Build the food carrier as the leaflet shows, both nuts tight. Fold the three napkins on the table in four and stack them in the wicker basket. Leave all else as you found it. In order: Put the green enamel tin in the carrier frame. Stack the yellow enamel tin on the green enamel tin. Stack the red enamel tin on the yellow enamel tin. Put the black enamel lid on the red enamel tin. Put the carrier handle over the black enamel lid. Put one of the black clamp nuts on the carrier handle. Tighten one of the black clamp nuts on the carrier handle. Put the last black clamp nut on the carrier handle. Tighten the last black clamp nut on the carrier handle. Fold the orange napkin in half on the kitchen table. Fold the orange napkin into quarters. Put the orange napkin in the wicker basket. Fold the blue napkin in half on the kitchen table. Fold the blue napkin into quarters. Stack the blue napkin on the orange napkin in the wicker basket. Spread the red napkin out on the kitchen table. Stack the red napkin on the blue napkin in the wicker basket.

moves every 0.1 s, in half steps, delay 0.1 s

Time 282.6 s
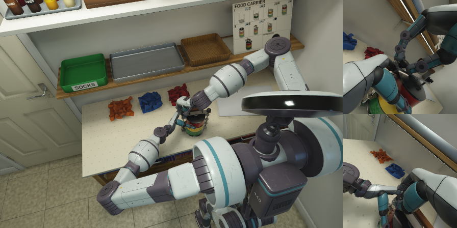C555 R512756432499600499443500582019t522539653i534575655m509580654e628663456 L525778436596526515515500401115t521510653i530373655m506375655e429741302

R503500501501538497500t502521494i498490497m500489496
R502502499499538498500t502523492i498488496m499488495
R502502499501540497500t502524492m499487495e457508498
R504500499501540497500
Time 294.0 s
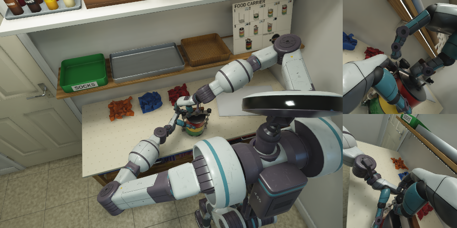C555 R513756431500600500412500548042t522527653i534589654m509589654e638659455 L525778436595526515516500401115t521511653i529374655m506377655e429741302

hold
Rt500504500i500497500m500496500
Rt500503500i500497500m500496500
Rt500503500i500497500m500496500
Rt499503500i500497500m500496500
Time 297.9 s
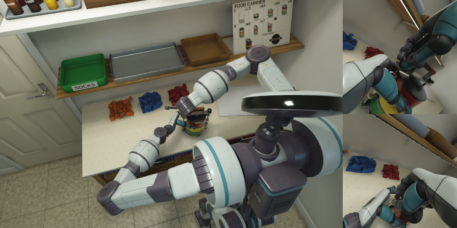C555 R513756432499600501519500598018t522540653i534575655m509581654e607673454 L525778436595526515516500401114t521510653i530375655m506377655e429741302

R506500498499520498500
hold
R504500499499502498500
Rt500523492i497487495
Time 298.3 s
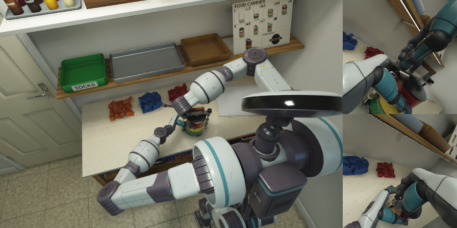C555 R513756432499600501535500594018t523540653i534575655m509581654e603675453 L525778436595526515516500401114t521511653i530375655m506377655e429741302

hold
Rt500516495i498491497m500492497
Rt500505499i500497499m500498499
Rt500499500i500501500m500501500
hold
Rt499499500i499501500m500501500
Rm500501500
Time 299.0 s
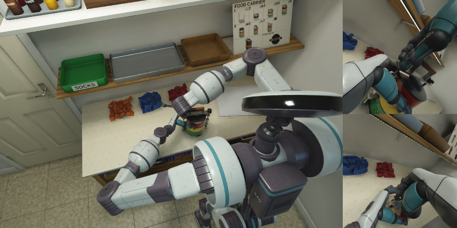C555 R513756432500600501535500594021t523538653i535576655m509582654e603675453 L525778436595526515516500401114t521510653i530375655m506377655e429741302

R501502497t499497500i500502500m500503500
Rt499492500i499508499m500507500
Rt499489500i500512499m500508500
Rt499492500i499513499
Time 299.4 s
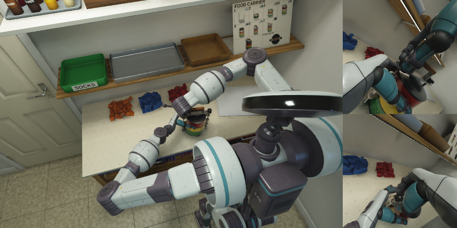C555 R513756432500600500535500594028t522535653i535581655m509585654e603675453 L525778436595526515516500401114t521510653i530375655m506377655e429741302

Ri499506500m500502500
Ri499500500m500499500
R498500501500496500500m500498500
R498500501500482500500m500498500
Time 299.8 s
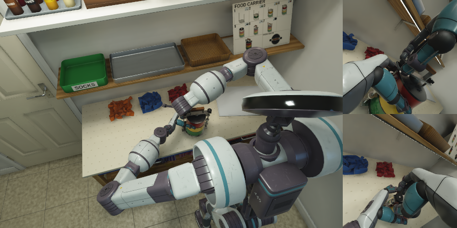C555 R513756432500600500535500594043t521527653i533590654m509590654e603675453 L525778436595526515516500401114t521510653i530375655m506377655e429741302

R500500500500462500500
R503500501498434501500e555464510
R501500502498410501500
R501498502498398501500e600460511
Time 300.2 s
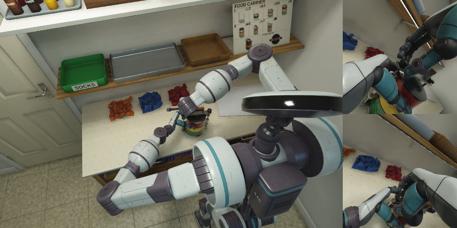C555 R513756432501600500499500600042t521527653i533589654m509589654e609671455 L525778436595526515516500401113t521510653i530375655m506378655e429741302

R502500499499394503500e610464505 Li499508502m502510501
R502500499497394503500
R502500499497400503500e599474498
R500500500497424503500
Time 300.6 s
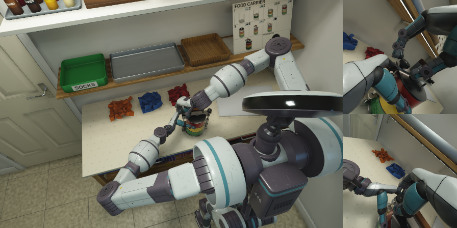C555 R513756432502600501431501572042t521527653i533589654m509589654e629663456 L525778436595526516516500401113t521510653i529375655m507378655e429741302

R497498499498452505500
R497498499497478503500
hold
hold
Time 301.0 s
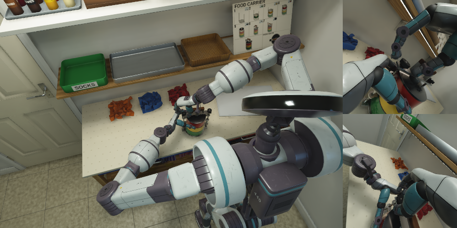C555 R513756432500600501412500548042t521527653i533589654m509589654e638660456 L525778436595526516516500401113t521510653i529376655m507378655e428741302

Rt500502500m500498500
Rt500504500i500497500m500495500
Rt500504500
Rt500504500i500497500m500495500
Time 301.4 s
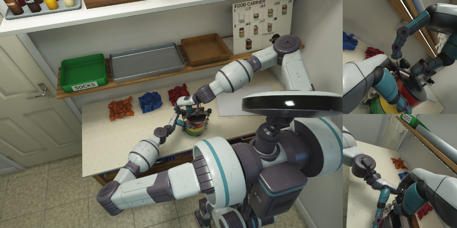C555 R513756432500600500412500548038t521529653i533588654m509586654e638660456 L525778436595526516516500401113t521510653i529376655m507378655e428741302

R500500500500498500500t500504500i500497500m500495500
Rt500504500i500497500
Rt500504500i500497500m500501500
R500502500t500504500i500497501m500501500
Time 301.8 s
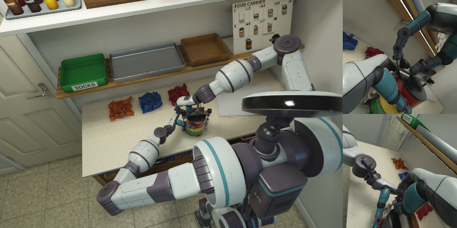C555 R513756432500600500412500547029t522534653i533584654m509582655e638660456 L525778436595526516516500401113t521510653i529376655m507378655e428741302

Rt500504500i500497501
Rt500504500i500496500
Rt500499500i500494500
Ri500494500
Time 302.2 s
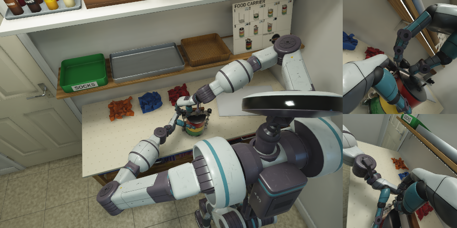C555 R513756431500600500412500547025t522536653i533580655m509583655e638660456 L525778436595526516516500401113t521510653i529376655m507378655e428741302

Ri500495500
Ri500494500
Ri500494500
Ri500494500
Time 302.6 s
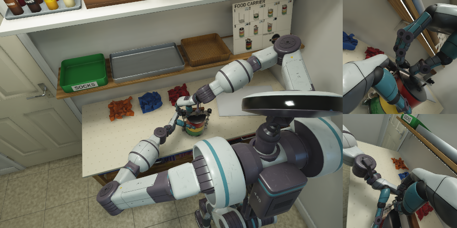C555 R513756432500600500412500547024t522535653i533574655m509583655e638660456 L525778436595526516516500401113t521510653i529376655m507378655e428741302

Rt500505499i500497499m500497499
Rt501511497i499495497m500495498
R500500500500504500500t501512497i499495497m500494498
R500500500500518500500t501512497i499494497e490504502
R500500500500532500500t501513497i499493498m499493498 Lt500472504m500510500
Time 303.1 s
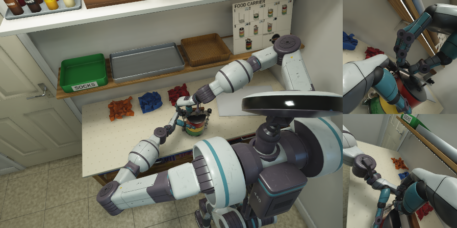C555 R513756431500600500412500548019t522537653i534571654m509582654e638661456 L525778436595526516516500401113t521510653i529376655m507378655e428741302

R501500502500538500500t501516495i498492497m499492497
R500500500502538499500t502516495m499490496e469512503
R500500500502540499500t502518494i498491496m500489496
R502500499501540497500t502519494i498490496m500487495
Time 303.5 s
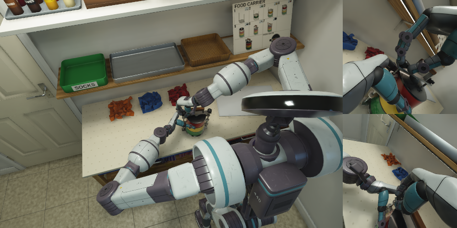C555 R513756432499600500427500568016t521540652i534570654m509582654e634664456 L524778436595526515516500401112t521510653i529376655m506378655e428741302

R502500499499538498500t502519494e462506501
R504500499500538500500i498490497m499485495
R504500499502540499500t503519494
R504500499501540497500e456506497
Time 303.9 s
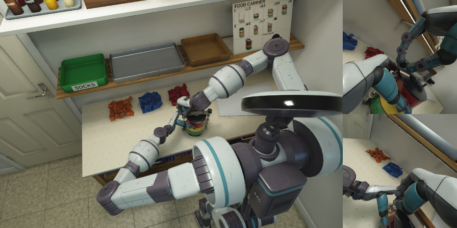C555 R512756432499600500449500586014t521542652i534569653m509583654e626666456 L524778436595526515516500401112t522509653i529376655m507378655e428741302

R504500499499540498500t502519494i498489496m499484494
R504500499499540498500
R503502497501540497500
R505502496501538497500e456510497
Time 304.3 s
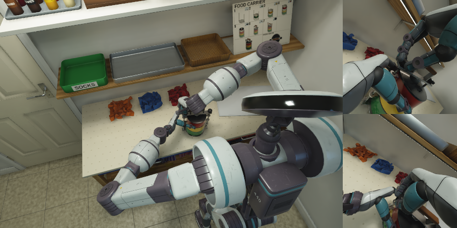C555 R512756432499600500476500597013t522542652i534568654m509583654e618669456 L525778436595526515516500401111t522509653i529376655m507379655e429741302

R505502496499538498500t502519494i497490496m499483494
R505502496499540498500
R505502496499540496500e461516493
R505502496499540496500
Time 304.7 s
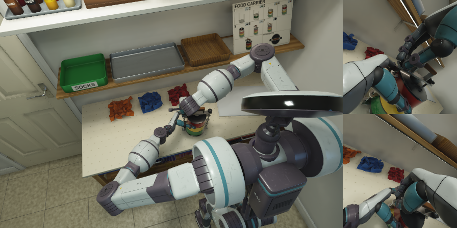C555 R512756432499600500504500600013t522542652i534568654m509583655e611672455 L525778435595526516516500401111t522509653i530376655m507379655e429741302

R505502496499540498500
R504504494499536498500e466502493
R504504494499522498500
hold
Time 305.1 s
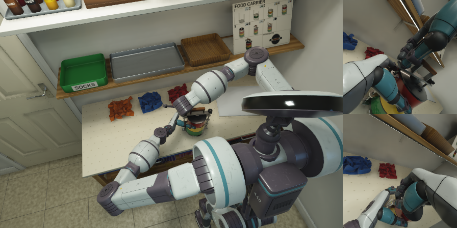C555 R512756433499600500532500595013t522542652i534569654m509583655e604674454 L525778435595526516516500401111t522509653i530376655m507379655e429741301

R507502495t501520493i497489496m499482493
hold
hold
hold
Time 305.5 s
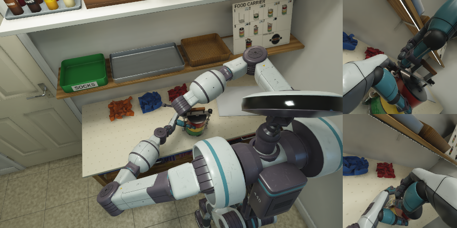C555 R512756433499600501535500594013t522542652i534569654m509583655e603673453 L525778435595526516516501401111t522509653i530376655m507379655e429741301

Rt501514495i498492497m499487495
Rt500504499i499498499m500496499 Lt498473504i500507502m499508501
Rt500499500i500501500m500501500
hold
Rt500499500i499500500
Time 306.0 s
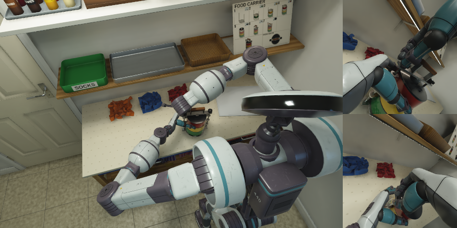C555 R512756433499600501535500594016t523542652i535571655m509584655e603673453 L525778435595526516516500401111t522509653i530376655m506379655e429741301

Rt499499500m500500499
Rt499496500i499501499m500502499
Rt499491500i500509499m500506499
Rt499488500i498516498m500509499
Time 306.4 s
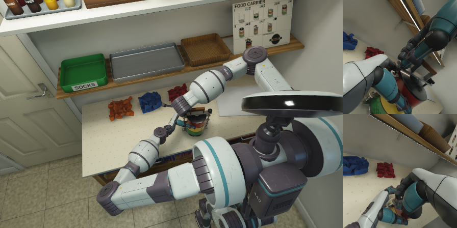C555 R512756432499600501535500594020t523540652i535574655m509587655e603673453 L524778435595526515516500401111t522508654i530376655m505379655e429741302

R506502498499500498500t499490501i497515499m500510500
Ri497514499m500507500 Lt497477503i500509502m502508500
Rt500497501i497508499m500501500
R502500499500496500500m500496500
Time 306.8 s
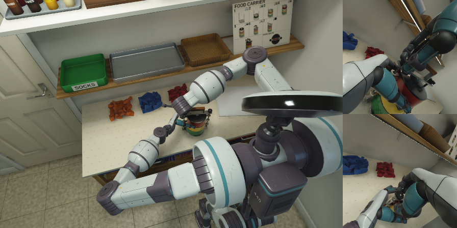C555 R513756432500600500535500594047t521528653i534592654m509597654e603674453 L524778436595526515515499401108t522506654i530375655m505379656e428741302

R503500503500484500500i500497501m500494500
R506500506500464500500i502494501m500495500e532476507
R506500504498434501500i502494501m500496500e559462511
R503500501498410501500m500497500
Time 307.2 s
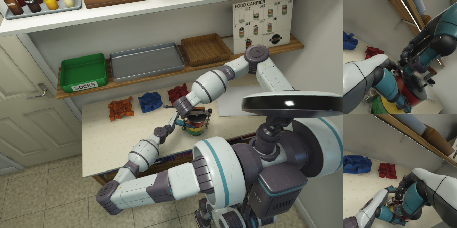C555 R514756433500600501522499597046t521527653i533593654m509593654e606671454 L524778436596526515515499401108t521505654i530375655m506379656e428740302

R503498501498400501500e599462509
R504500501499398503500e608466506
R502500499497398503500e609470501
R502500499497404503500
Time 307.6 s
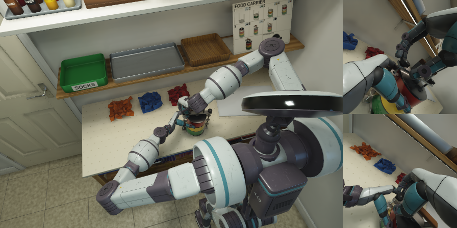C555 R514756433502600501455500589043t521527653i534590654m509590654e623663456 L524778436595526515516499401108t521505654i530375655m506378656e428740302

R500498500498426505500e569482496
R497498499498452505500
R497500499497478503500
R498498501
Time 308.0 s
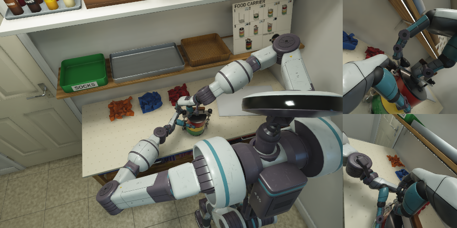C555 R514757432501600501415500553043t521527653i534590654m509590654e637658455 L524778436595526515516499401108t521505654i530375655m506378655e428740302

R500500500498498501500
hold
hold
R501502504500512500500
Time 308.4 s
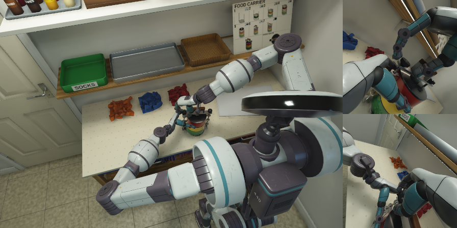C555 R514756432500600500413500550043t521527653i534590654m509590654e638658455 L524778436595526515516499401108t521505654i530375655m506378655e428740302

R503502508500524500500
R503500509500528500500
R503498508500524500500
R501500504 Lt499479503i499510502m501510500
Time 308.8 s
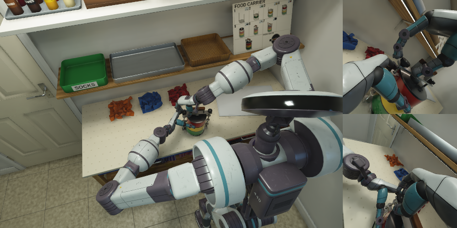C555 R514756434500600500421500561043t521527653i534590654m509590654e637661456 L524778436595526515516499401108t521505654i530375655m506378655e428740302

R501502502500504500500
Re493492498
hold
hold
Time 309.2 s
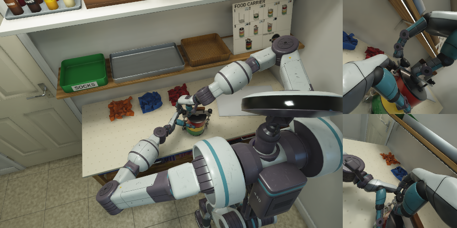C555 R514757434500600500425500566043t521527653i534590654m509590654e636661456 L524778436595526515515499401108t521505654i529376655m506379655e428740302

hold
R499500504
R498500507502500499500t500502500i500499500m500499500
Rt500505500i500496500m500495500
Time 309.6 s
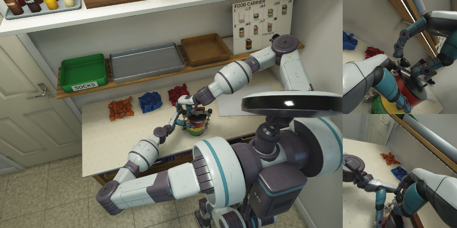C555 R514756434500600500425500566043t521527653i534590654m509590654e636660456 L524778436595526515515499401108t521505654i529376655m505379655e428741302

hold
Rt500505500i500496500m500495500
Rt500505500i500496500m500495500
Ri500496500m500495500
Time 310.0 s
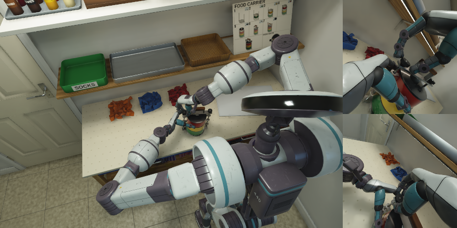C555 R514756435500600501425500566034t522531653i534586654m509585654e635660456 L524778436595526515515499401108t521505654i529376655m505379655e428741302

Rt500504500i500496500m500495500
Rt500501500i500496500m500495500
Rt500500499i500496500m500495500
Ri500496500m500501500
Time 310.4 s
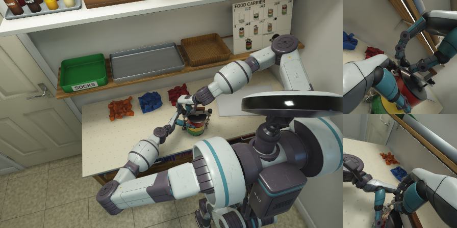C555 R514756435500600501425500566026t522535654i534582654m509580654e635660456 L524778436595526515515499401108t521505654i529376655m505379655e428741302

Ri500496501m500501500
Ri500496500
Rt500504499i499499499m500497499
Rt501512498i499496498m500493498
Rt501514497i499495498m499492497
Rt501515496i499493498m499492497
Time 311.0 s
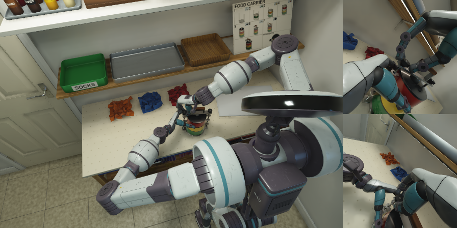C555 R514757435500600501425500566022t522536653i534578654m509578654e635660456 L524778436595526515515499401108t521505654i529376655m505379655e428741302

Rt501516496i499492498m499492497
Ri499491498m500491497
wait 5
Lt498480502i499510502
hold
hold
R502498499500516500500
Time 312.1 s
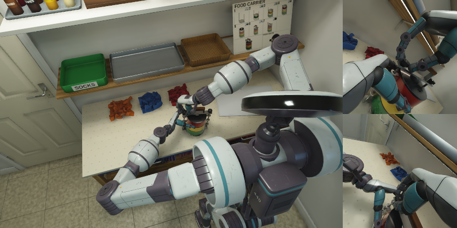C555 R514756435500600501425500566020t522536653i534576655m509577654e635660456 L524778436595526515516499401108t521505654i529376655m505379655e428741302

R502498499500532500500
R499500498499536498500t501517495i498492497m499490496
R499500498499536498500t502520494i498490496m499489495e462506501
R501500497502538499500t503522493i498489496m499488495 Lt498477503i500512502m502512500
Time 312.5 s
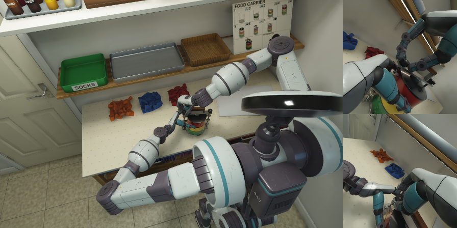C555 R514756435500600500440500580020t521537653i534576654m509578655e632662456 L524778436595526515516499401108t521505654i529376655m505379655e428741302

R502498499502538499500t503523492m499487494
R501498497500538500500t503523493m499487495e459506498
R501498497500538500500
R501498497501538497500
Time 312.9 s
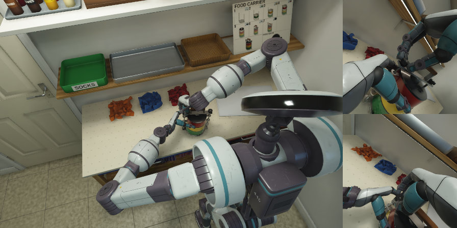C555 R514756435500600500464500593019t521537653i534576654m509578655e624664456 L524778436595526515516499401107t521505654i529377655m506380655e428741302

R499500498501538497500
R499498498501538497500e458510496
R501498497500538500500
R501498497500538500500
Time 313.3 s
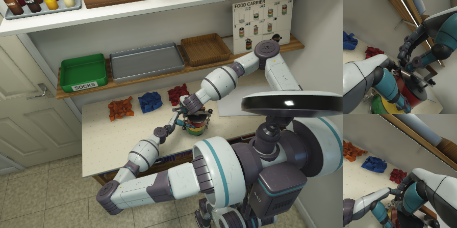C555 R514756435500600500491500600019t521538653i534576654m509578655e616667456 L524778436595526515516499401107t521505654i529377655m507380655e428741302

R501498497501538497500e460512495
R499498498501538497500
R499498498500538500500
R501498497500538500500e470516494
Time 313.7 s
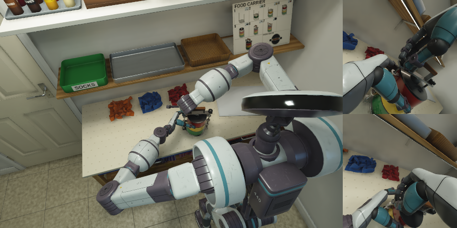C555 R514757435500600500519500598019t521538653i534576654m509578655e609670455 L524778436595526515516499401106t521505654i529377655m507380655e428741302

R501498497501534497500
R501498497501522497500
hold
hold
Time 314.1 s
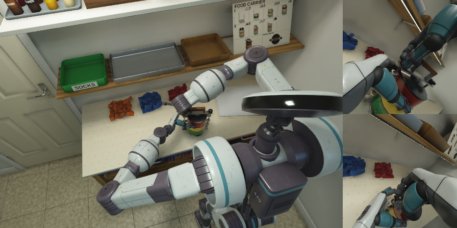C555 R514757435500600501537499593019t521538653i534576654m509578655e604673454 L524778436595526515516499401106t521505654i529377655m507380655e428741302

hold
Rt502517495i498491497m500490496
Rt501506499i499497499m500496499
Rt500499500i500501500m500501500
